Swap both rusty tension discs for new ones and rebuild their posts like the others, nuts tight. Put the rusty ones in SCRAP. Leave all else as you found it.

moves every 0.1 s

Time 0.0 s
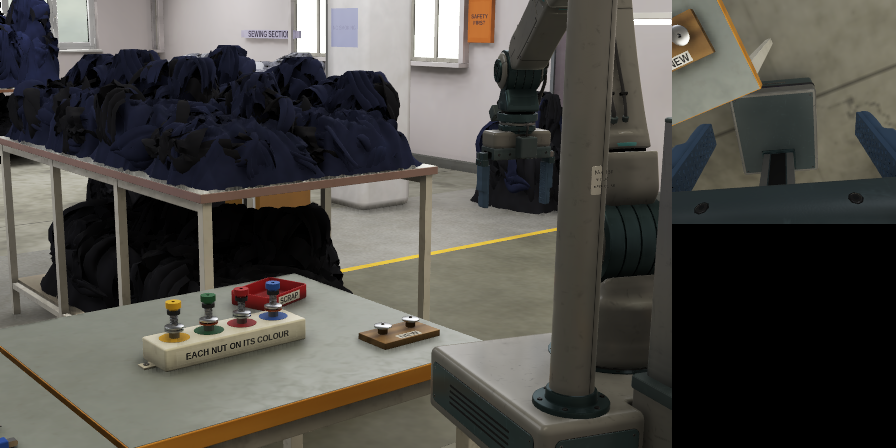C512 R580582664500600501594500533110e590482586

hold
B505500503
B518500512
B535501523
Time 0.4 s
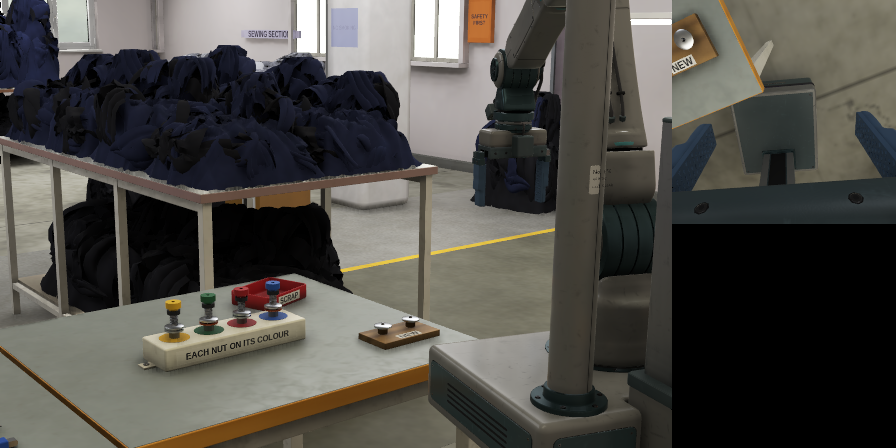C512 R577582667499600501594500535110e589482588

B548502534
R498501502 B555502537
B553502535
B544501528
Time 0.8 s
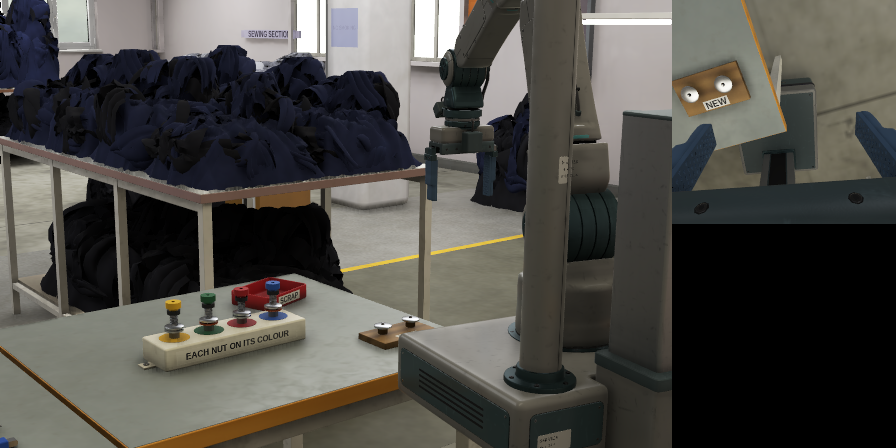C512 R556582684500600500590500544110e577482606

B529501519
R502499498
hold
hold
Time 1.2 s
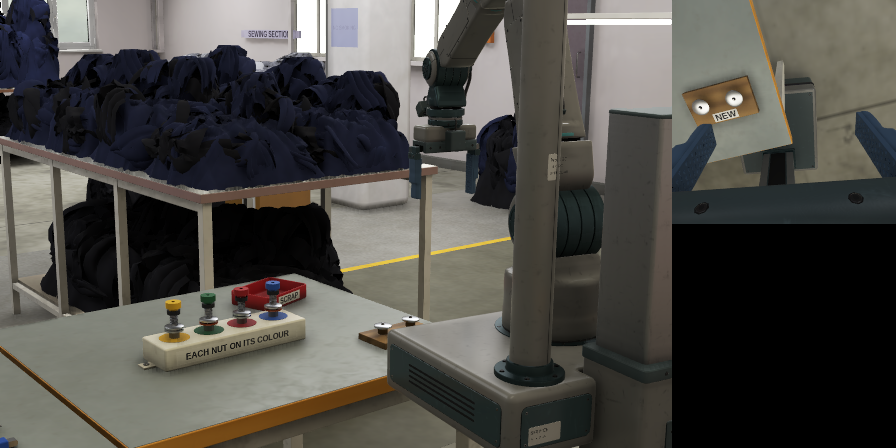C512 R552582687500600500589500546110e573482612

hold
hold
hold
hold
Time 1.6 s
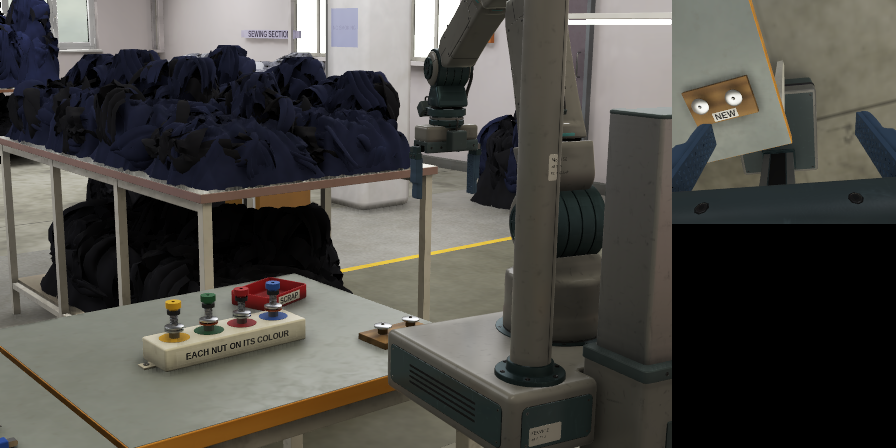C512 R552582687499600501589500546110e573482612

hold
R490500497500499500460
R478500493499498500460
R462500488499497499460
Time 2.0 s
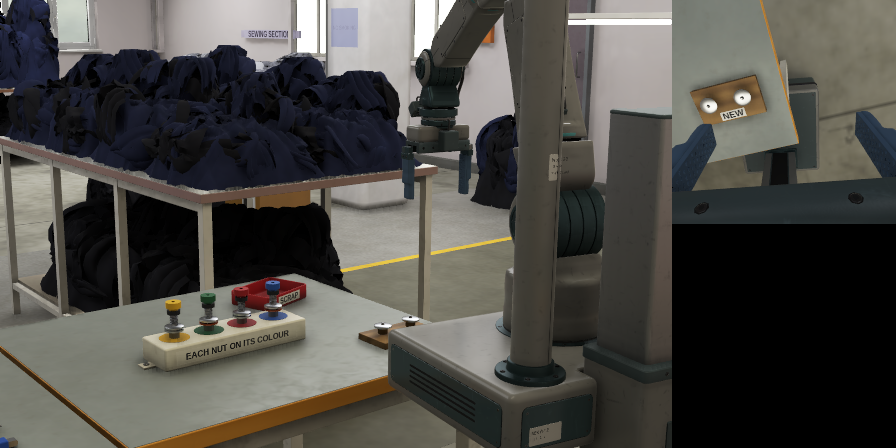C512 R547582686500600500588501548110e572482612

R452500485500497499500
R447500483
R446500483500498501500
R445500483500498501460
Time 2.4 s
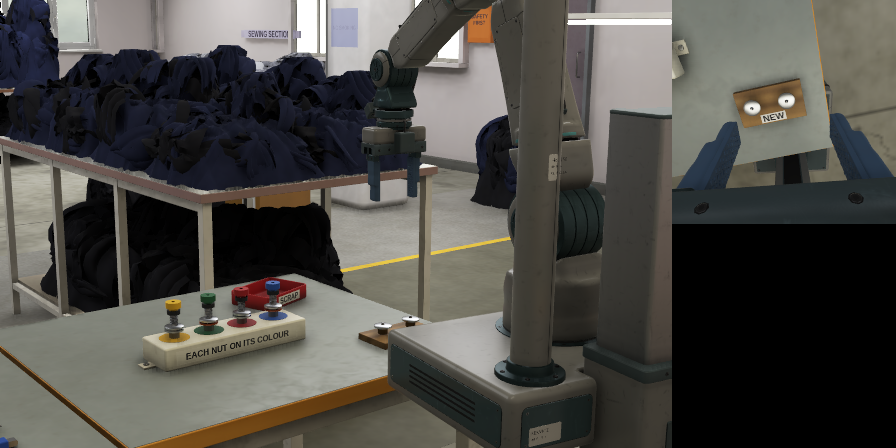C512 R525582678500600500586500550056e567483611

R445500483500497500468
R445500482500497500500
R445500483500497500500
R445500483
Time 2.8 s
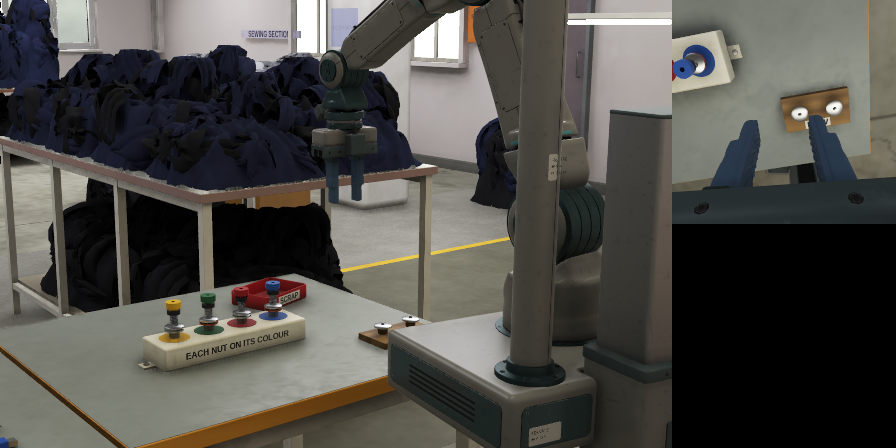C512 R503582671501600500584500554038e559485613

R446500483500498501500
R446502483500497501500
R447507484500497501500
R454520486500497500500
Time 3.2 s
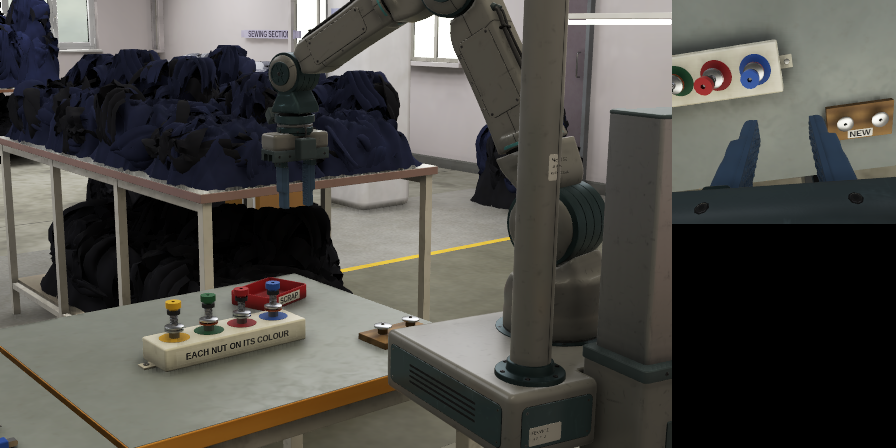C512 R481584664500600500582500557038e548490616

R464534489500497500500
R479546494
R491551497500498501500
R499544499500497501500
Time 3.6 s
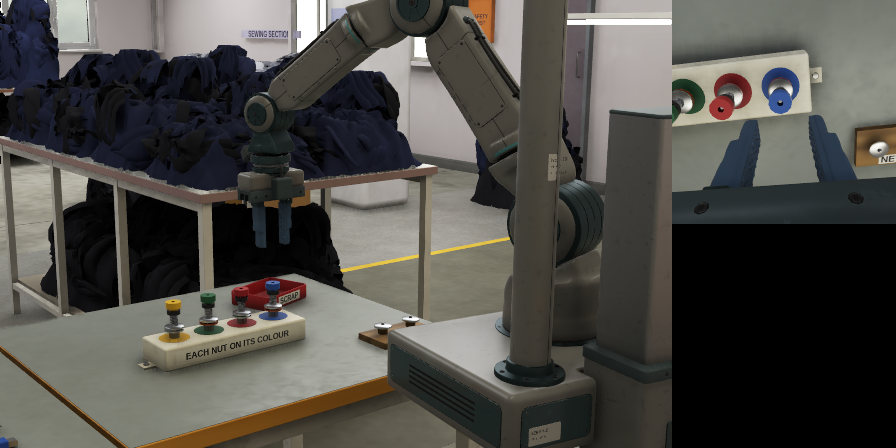C512 R474600661500600500581500559038e538497620

R500532500
R500516500
R501506500500499500500
hold
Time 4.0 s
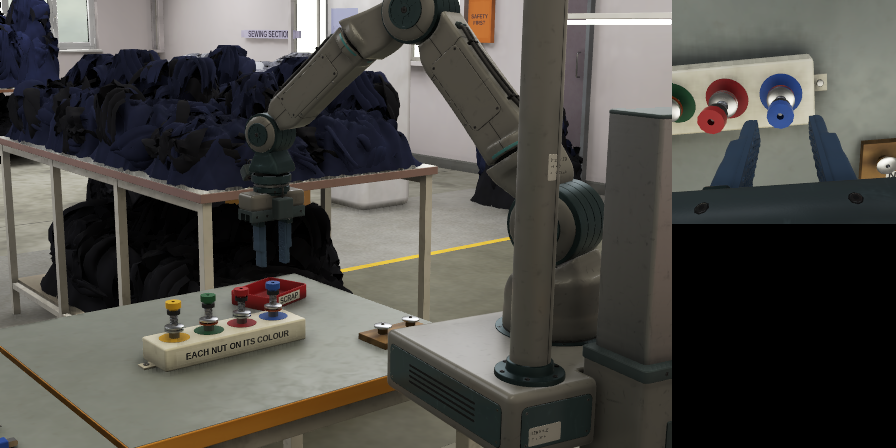C512 R474609661500600500579500561038e535499623

hold
hold
R499503497
R499508495500501500500
R499517496
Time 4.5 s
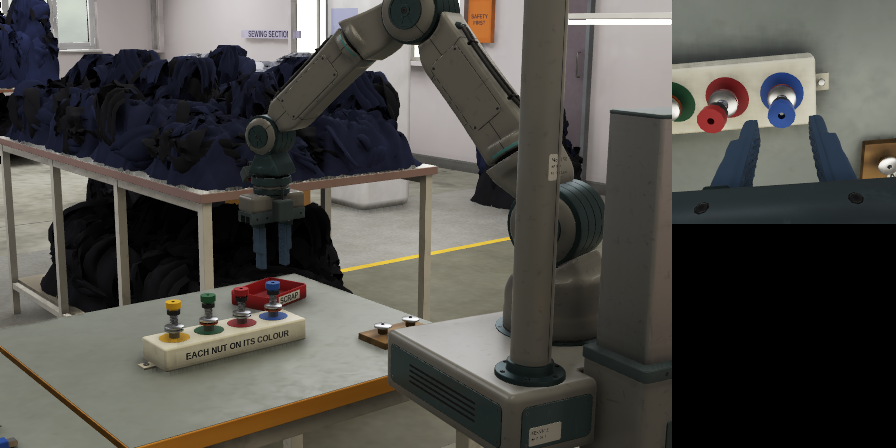C512 R473610660500600500579500561038e535500623

R500523499
R500523500
R501518500500504500500
R500510500501523500500
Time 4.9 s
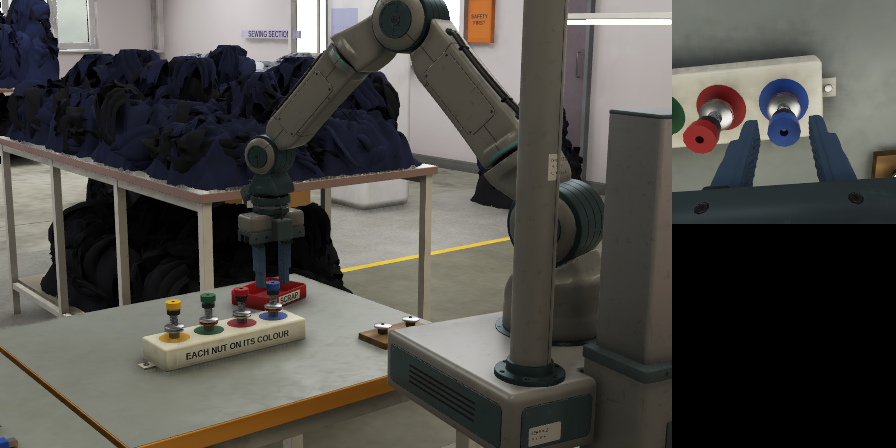C512 R473619660500600500581500559038e531503625

R500504500501544500500
R499500499500556500500
R500500500500559500500
R501500500500559500500
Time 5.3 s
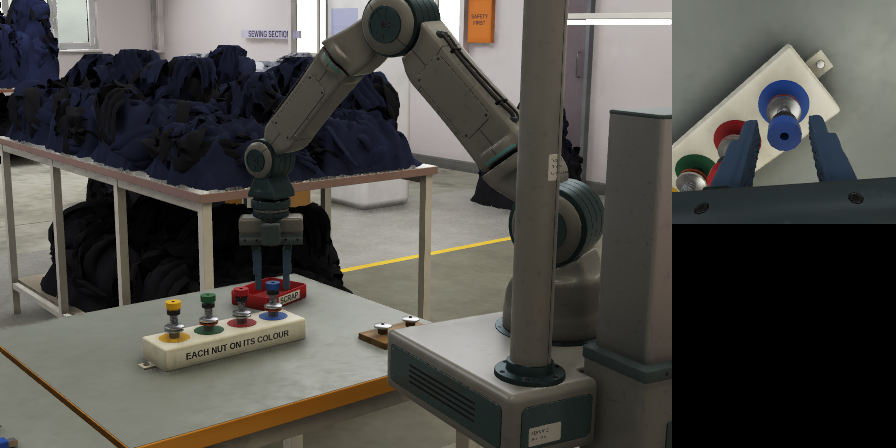C512 R473620660500600500600500494038e527504619

R500500500501558500500
R500499500501558500500
R500499500501559500500
R500500500500559500500
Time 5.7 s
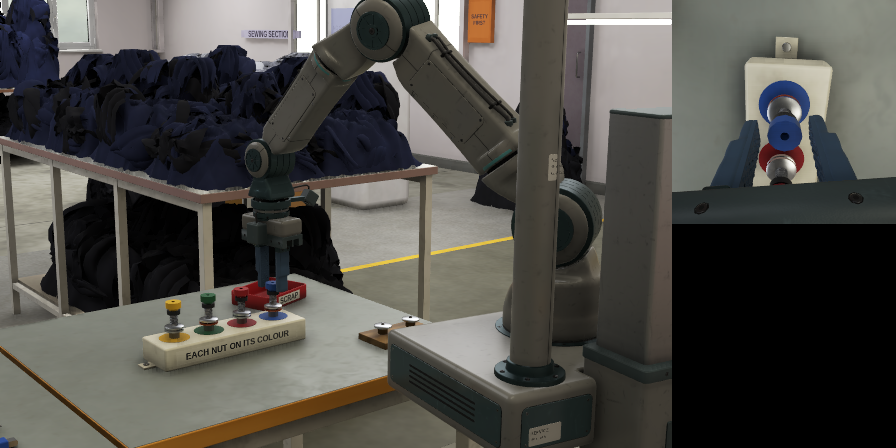C512 R473620660500600500564500423038e522505613

R500500499500558500500
R500500500500558500500
R501500500501559500500
R501500500501559500500
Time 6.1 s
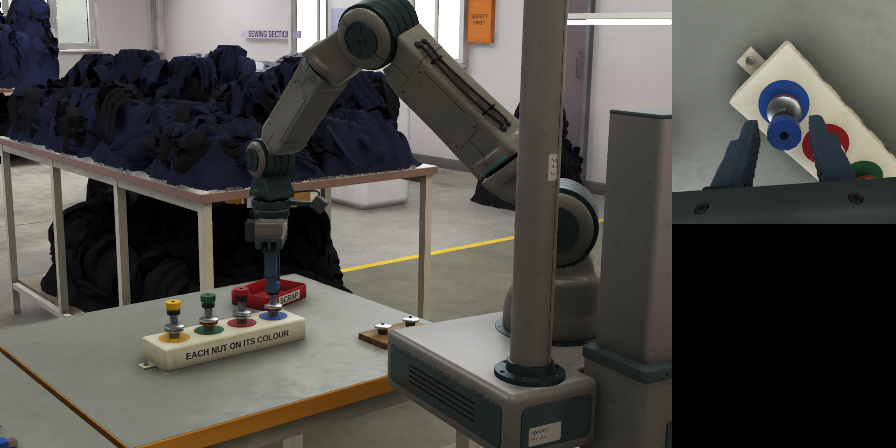C512 R473620660500600500487500401038e518507606

R500500500500554500500
R500500500500535500500
R500500500500515500500
hold
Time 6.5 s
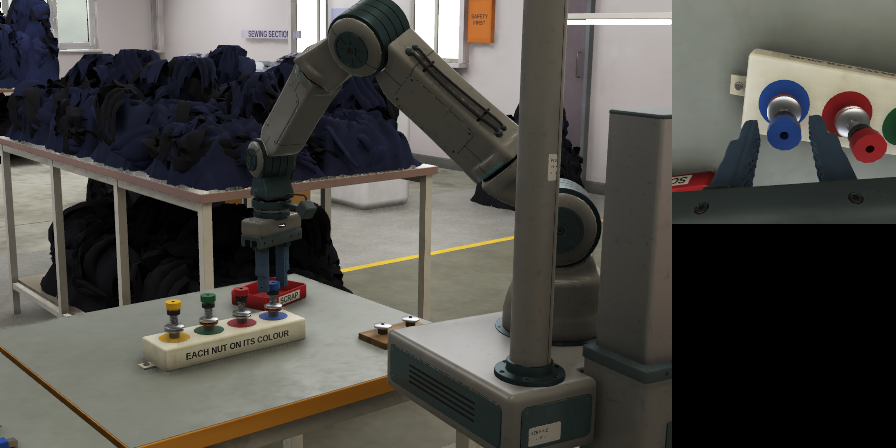C512 R473620660500600500439500421038e515508602

R500500500500500500462
hold
hold
hold
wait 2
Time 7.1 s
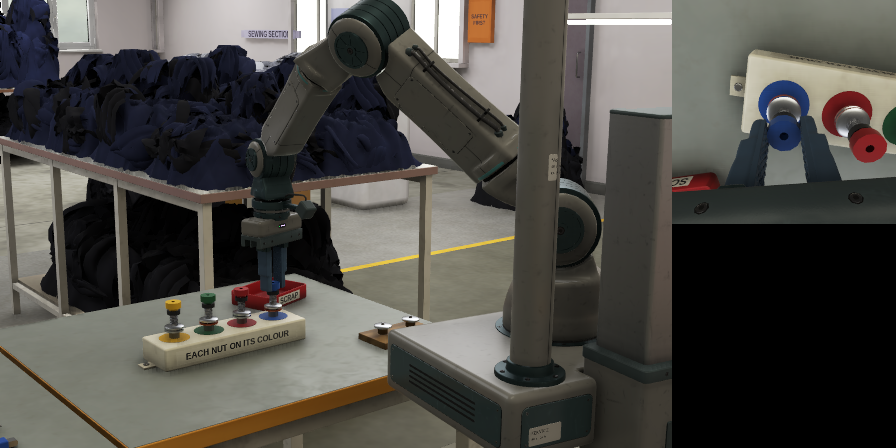C512 R473620660499600500439500421024e515508602

R500500500500477500500
R500500500500454500500
R500500500500442500500
R500500500500441500500
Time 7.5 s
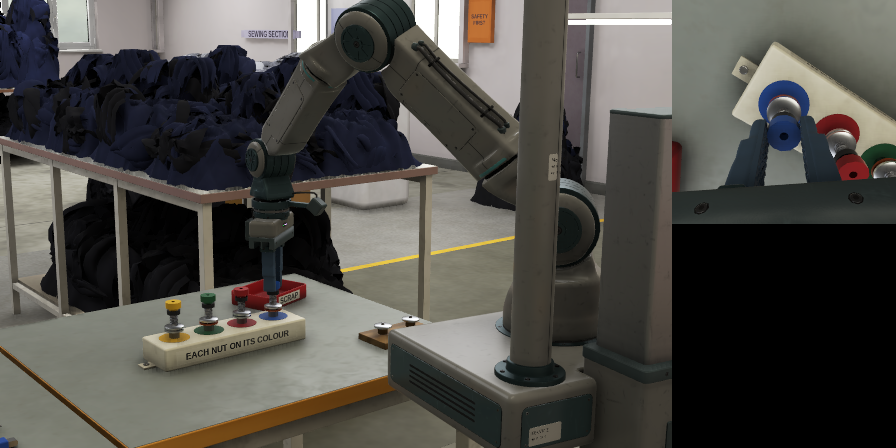C512 R473620660500600500474500403024e518507606

R500500500500441500500
R500500500499442500500
R500500500499442500500
R500500500499441500500
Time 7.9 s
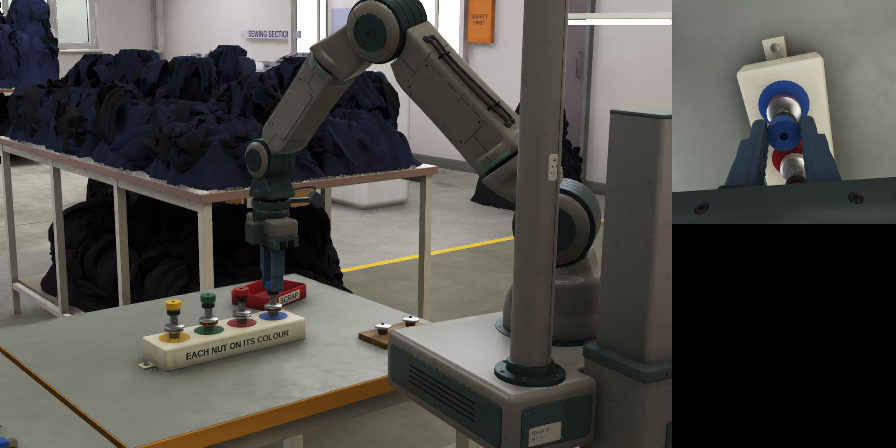C512 R473620660500600500561500421024e522504612

R500500500499441500500
R500500500499442500500
R500500500499442500500
R500500500499442500500
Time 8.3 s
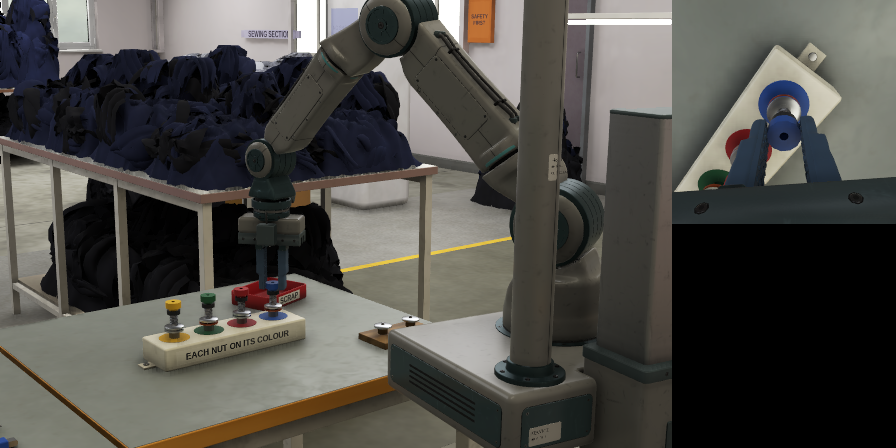C512 R473620660500600500598500481024e527503619

R500500500499442499500
R500500500500441499500
R500500501500441500500
R500500501500442500500
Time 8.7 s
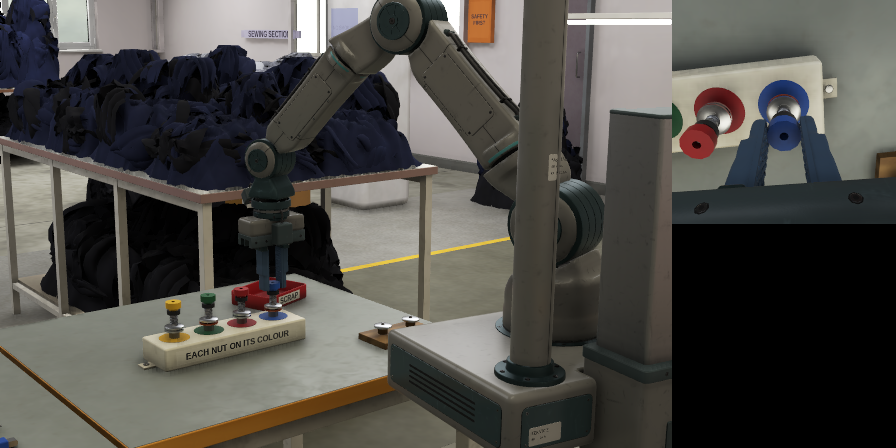C512 R473620660500600500581500559024e531503625

R500500501500442500500
R500500501499442500500
R500500501499441499500
R500500501500441500500
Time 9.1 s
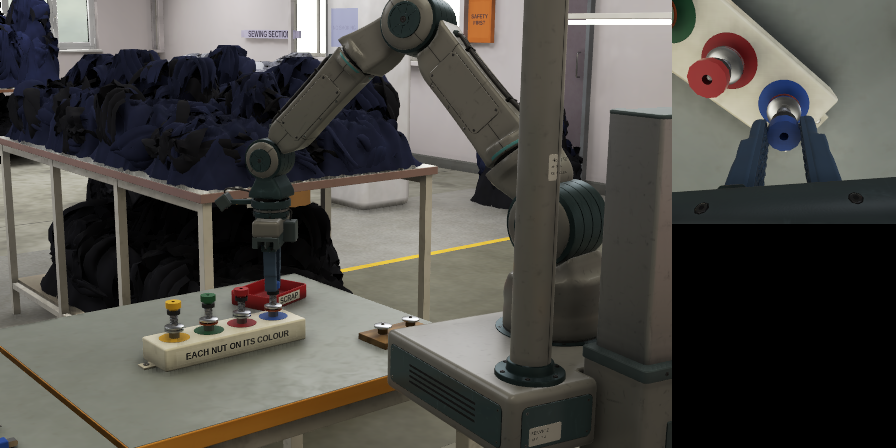C512 R473620659500600500502500600024e535505632

R501500501500442500500
R501499502500442500500
R501499502499442500500
R501499502499442500500
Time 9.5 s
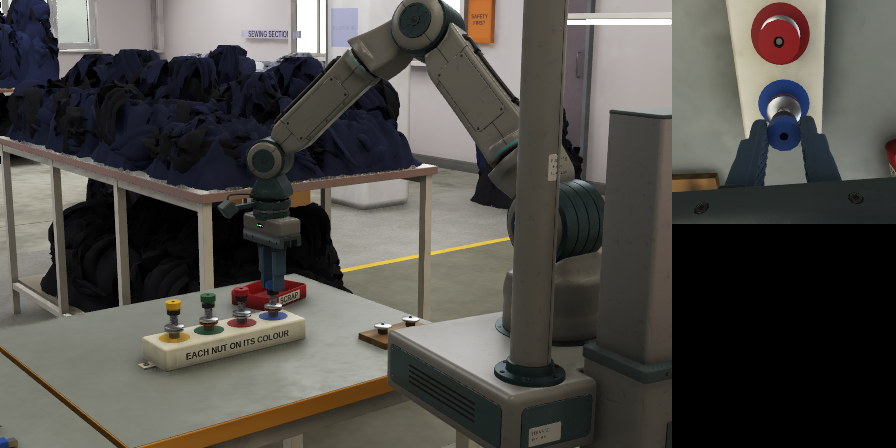C512 R473620659500600500428500570024e540506638

R501499502500442500500
R501499502500442500500
R501499502500441499500
R501499502500441499500
